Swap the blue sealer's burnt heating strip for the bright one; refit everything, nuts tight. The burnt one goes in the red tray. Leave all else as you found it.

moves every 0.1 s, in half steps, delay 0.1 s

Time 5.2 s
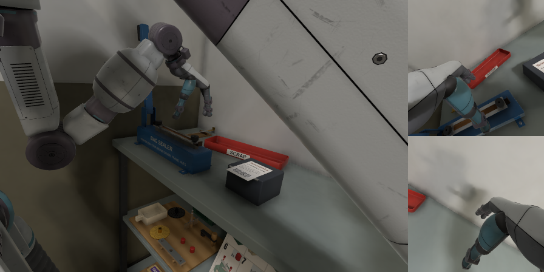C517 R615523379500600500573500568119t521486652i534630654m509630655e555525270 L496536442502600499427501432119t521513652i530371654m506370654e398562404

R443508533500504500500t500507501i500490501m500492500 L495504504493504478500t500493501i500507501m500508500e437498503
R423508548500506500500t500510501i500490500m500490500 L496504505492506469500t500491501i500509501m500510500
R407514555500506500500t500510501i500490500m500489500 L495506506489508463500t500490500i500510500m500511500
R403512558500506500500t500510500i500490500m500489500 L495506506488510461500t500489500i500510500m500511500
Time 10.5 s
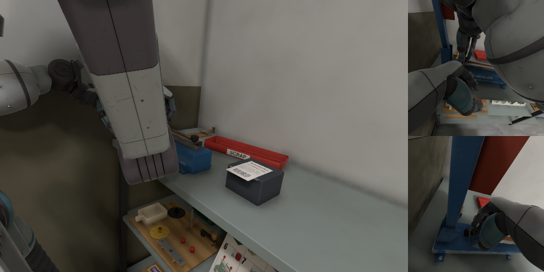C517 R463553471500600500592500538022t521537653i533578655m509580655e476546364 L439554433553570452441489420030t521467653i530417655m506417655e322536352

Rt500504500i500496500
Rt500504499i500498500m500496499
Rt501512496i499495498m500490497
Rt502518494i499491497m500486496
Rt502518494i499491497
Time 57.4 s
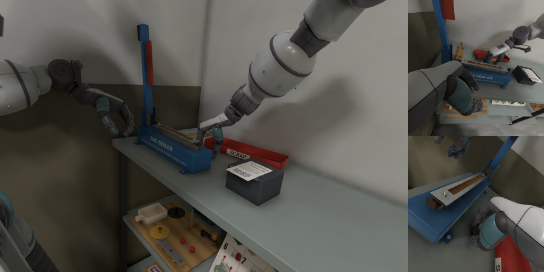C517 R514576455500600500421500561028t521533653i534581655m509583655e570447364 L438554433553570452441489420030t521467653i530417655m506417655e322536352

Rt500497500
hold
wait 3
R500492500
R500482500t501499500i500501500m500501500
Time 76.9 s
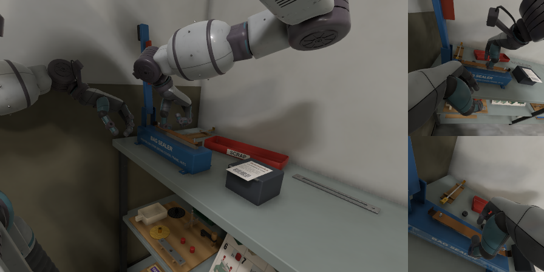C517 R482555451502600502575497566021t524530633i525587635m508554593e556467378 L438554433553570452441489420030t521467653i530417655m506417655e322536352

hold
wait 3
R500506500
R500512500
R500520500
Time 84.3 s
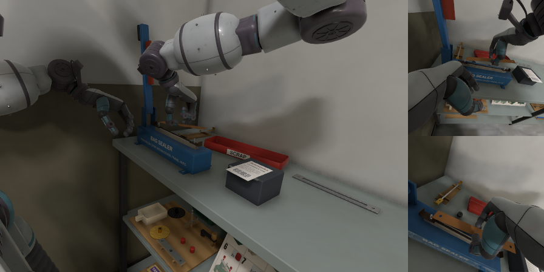C517 R494551446503600503575496566010t524534633i527573635m509555583e563462371 L438554433553570452441489420030t521467653i530417655m506417655e322536352

R602502443e567476407
R605500443e565474401
R606498445e559474395
R602502443e555476393
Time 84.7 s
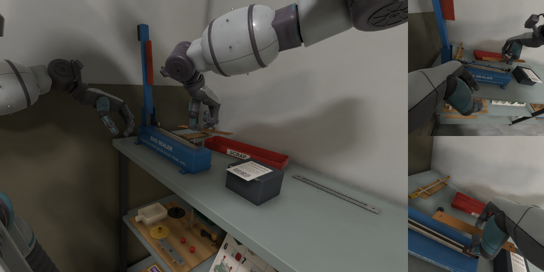C517 R512551435502600502575497566010t524534633i527573635m509555583e577457351 L438554433553570452441489420030t521467653i530417655m506417655e322536352

R603498444e548474391
R604500442e541474389
R604500442e536476388
R605498443e530474387
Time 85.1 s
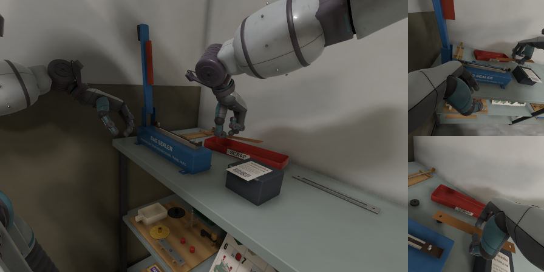C517 R536550423503600503575496566010t524534633i527573635m509555583e586452328 L438554433553570452441490420030t521467653i530417655m506417655e322536352

R603502444500502500500e523480388
R603500444e517480390
R603498445e511478389
R604502442e506482392
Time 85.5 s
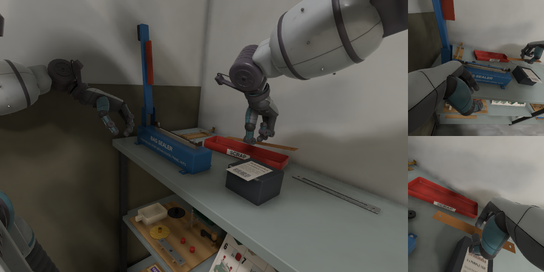C517 R557551411502600502575497566010t524534633i527573635m509555583e589448306 L438554433553570452441489420030t521467653i530417655m506417655e322536352

R606498445e502482396
R603500444e497486400
R603502444e492488406
R602502446e489504406
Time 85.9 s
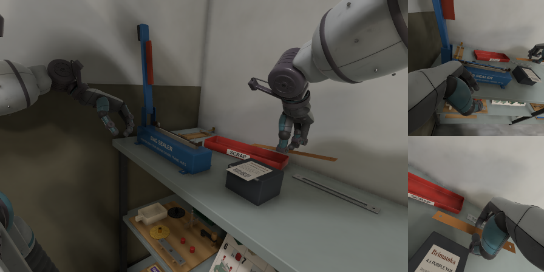C517 R575551401503600503575496566010t524534633i527573635m509555583e589444285 L438554433553570452441490420030t521467653i530417655m506417655e322536352

R594510449e487520412
R575536456
R556552471
R526586485
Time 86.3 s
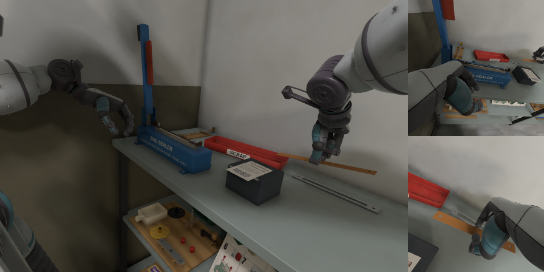C517 R591557392502600502576497565010t524534633i527573635m509555583e587449273 L438554433553570452441490420030t521467653i530417655m506417655e322536352

R510602497e502548526
R500598503e504548535
R497580502e502542529
R497560500e500534517
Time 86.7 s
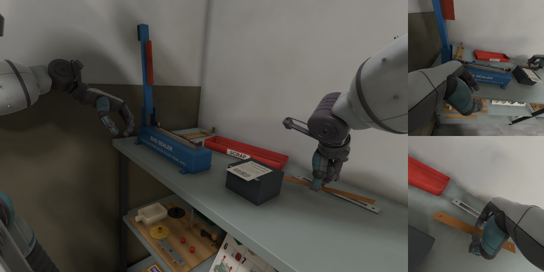C517 R592576392502600502576497565010t524534633i527573635m509555583e587458278 L438554433553570452441489420030t521467653i530417655m506417655e322536352

R500538500
R500524500
R499516498
R500508500
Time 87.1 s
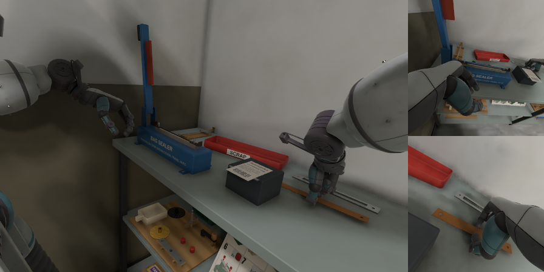C517 R592582392502600503576496565010t524534633i527573635m509555583e587462280 L438554433553570452441489420030t521467653i530417655m506417655e322536352

Ri501498500
Rt500501500i500499500
Rt500499500i500501500
hold
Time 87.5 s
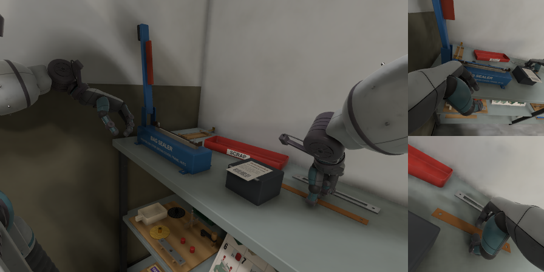C517 R592582392503600503576496565010t524534634i527574636m509555583e587462280 L438554433553570452441489420030t521467653i530417655m506417655e322536352

Rt500498500i500501500
Rt500498500i500502500
Rt500496500i499504500
Rt500492502i499509500m500500503
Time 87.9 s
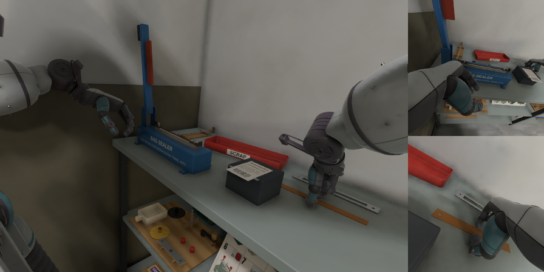C517 R592582392503600503576496565014t524531633i527576636m509555583e587462280 L438554433553570452441489420030t521467653i530417655m506417655e322536352

Rt500493500i498511500m500499506
Rm500500507
Rm500500506
Rm500500504
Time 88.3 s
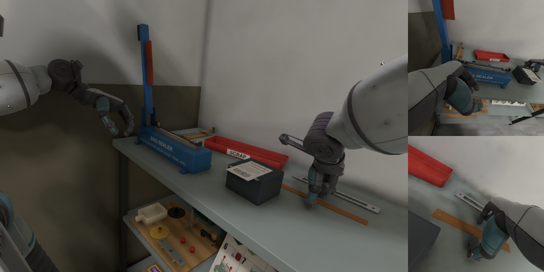C517 R592582392503600503576496565025t524525633i525587636m509555590e587462280 L438554433553570452441489420030t521467653i530417655m506417655e322536352

Rt500501500m500500503
Rt500503500
Rt500505500
Rt500501500i500498499m500500499
Rt500502500i500497499m500500496
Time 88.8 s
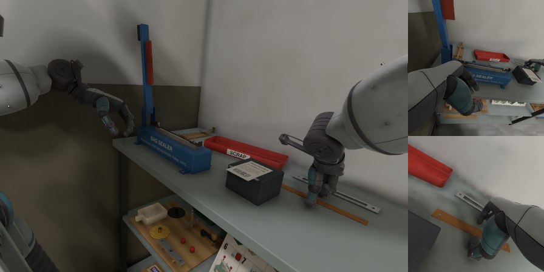C517 R592582392503600503576496565022t524528633i525587635m509554593e587462280 L438554433553570452441489420030t521467653i530417655m506417655e322536352

Rt500501499
Ri500501500m500500501
Rt500501500m500500503
hold
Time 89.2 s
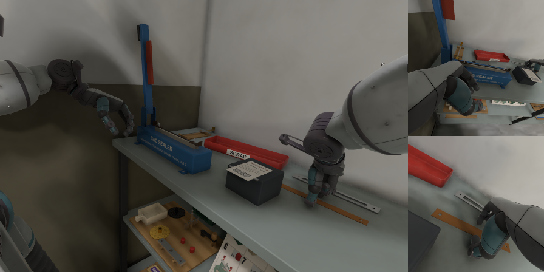C517 R592582392503600503576496565020t524529633i525585635m509554591e587462280 L438554433553570452441489420030t521467653i530417655m506417655e322536352

hold
R500492500
R500482500
R500462500500496500500
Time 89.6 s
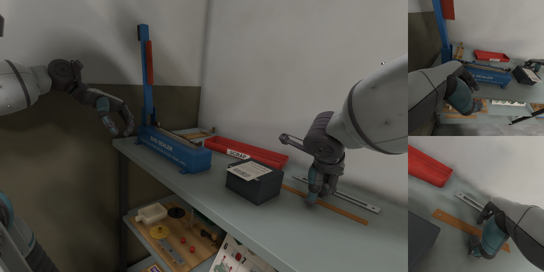C517 R592580392503600503576496565020t524530633i525586635m509555593e587461279 L438554433553570452441489420030t521467653i530417655m506417655e322536352

R499448498501490502500e500466477
R500446500503488500500e499462476
R500458500503488500500
R500476500
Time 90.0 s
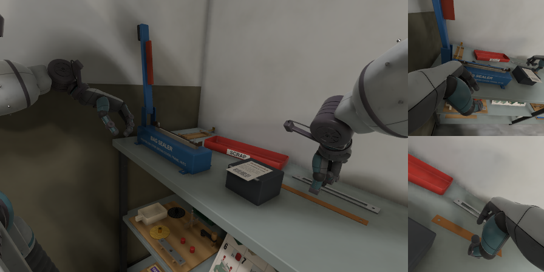C517 R592571392503600504571495571020t524530633i525586635m509555593e587455275 L438554433553570452441490420030t521467653i530417655m506417655e322536352

hold
hold
hold
hold
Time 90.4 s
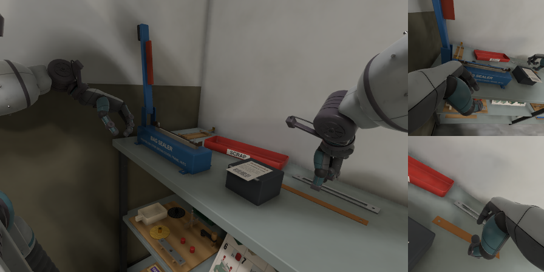C517 R592569392502600504570495571020t524530633i525586635m509555593e587455274 L438554433553570452441489420030t521467653i530417655m506417655e322536352

hold
Rt500497505i499504506
Rt500488515i497518517
Rt499471519i496533518
Rt497464514i498533511
Rt500469504i500524501
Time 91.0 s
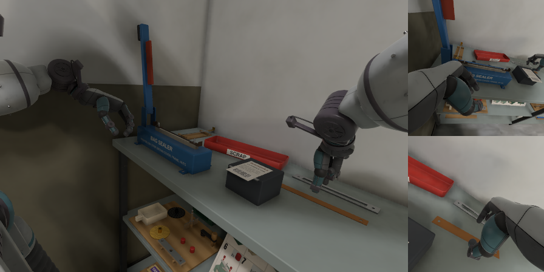C517 R592570392502600504570495571053t524510651i521613654m509555593e587455274 L438554433553570452441489420030t521467653i530417655m506417655e322536352

Rt498483499
hold
hold
hold
